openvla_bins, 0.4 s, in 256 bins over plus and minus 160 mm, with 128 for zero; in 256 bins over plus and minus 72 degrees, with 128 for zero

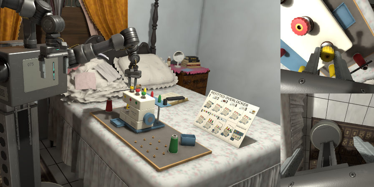R -376 -90 1205, -7 95 30, -56 22 -80, 110. L -58 -48 1958, -7 95 30, -95 -16 28, 29. Base. Camera 1529, 7 -95 -30

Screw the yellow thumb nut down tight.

128 128 128 128 128 128 255 128 128 128 128 128 128 101 128 128 128
